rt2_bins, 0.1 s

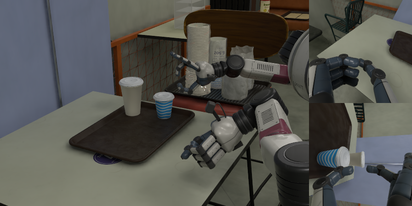R 427 -590 150, 99 -7 -15, 15 0 99, 27, tips 0 -25 128, 23 101 131, 0 20 128, -23 98 133. L 568 -60 139, 82 -21 -53, -25 -97 0, 0, tips 0 0 145, 23 -11 108, 0 -11 108, -23 -11 108. Camera 870 787 648, -23 -90 -38, -96 26 -3

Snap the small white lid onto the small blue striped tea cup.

0 132 128 128 126 147 138 187 128 127 128 128 129 128 128 132 129 128 128 128 128 128 128 128 128 128 255 128 128 128 128 128 128 128 128 128 128 128 128
